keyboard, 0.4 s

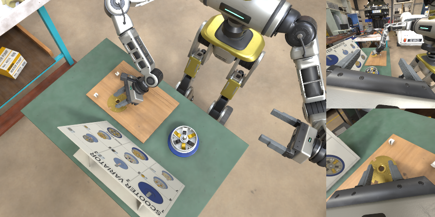R -165 975 449, -74 66 -16, -21 0 98, 44. L 338 695 243, -83 7 56, 55 30 78, 110. Base. Camera 1002, 3 92 39, 100 -3 0

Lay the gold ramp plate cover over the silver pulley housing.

R> a1 f6 s1
